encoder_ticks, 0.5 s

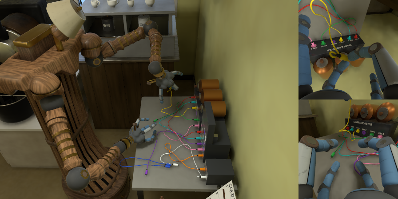R joints 49 70 -136 121 -78 -33 -95, 532 88 97, 46 89 -5, 61 -36 -70, 76, tips 0 -48 179, 47 0 179, 0 48 179, -48 0 179. L joints 47 106 -93 123 79 -104 46, 629 289 303, 25 49 -84, -89 45 0, 5, tips 0 12 161, 121 0 175, -3 -13 162, -116 0 177. Torso joints 351. Base. Camera 950 -1029 1328, -27 72 -64, 95 31 -5
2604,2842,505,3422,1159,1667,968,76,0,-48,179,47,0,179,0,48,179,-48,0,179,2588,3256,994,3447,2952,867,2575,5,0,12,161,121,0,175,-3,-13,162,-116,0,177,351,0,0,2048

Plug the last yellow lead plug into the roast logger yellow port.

2604,2842,505,3422,1158,1667,968,76,0,-48,179,48,0,179,0,48,179,-48,0,179,2526,3196,838,3445,2850,942,2665,0,0,-11,139,121,0,175,0,21,126,-116,0,176,351,0,0,2048
